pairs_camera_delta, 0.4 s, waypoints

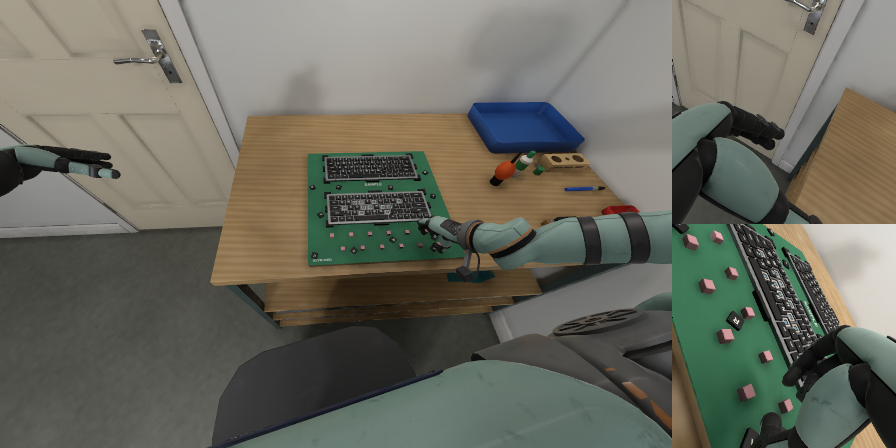R 232 39 584, -2 42 91, -55 -76 34, 16, tips 13 18 91, 14 58 92, 5 37 62. L -346 -87 349, 66 -7 75, 71 37 -60, 81, tips 13 10 103, 18 -89 104, 3 -89 105. Camera 1360, 3 -54 -84

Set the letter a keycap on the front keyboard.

R: position x=+23 y=+16 z=+7 rotation rx=-7.3 ry=-3.4 rz=-4.7 grip=-4 thumb thumb_x=+1 thumb_y=+3 thumb_z=+0 index index_x=+0 index_y=+0 index_z=+0 middle middle_x=+0 middle_y=+0 middle_z=+0 | L: position x=+1 y=+0 z=-1 rotation rx=+0.0 ry=+0.0 rz=+0.0
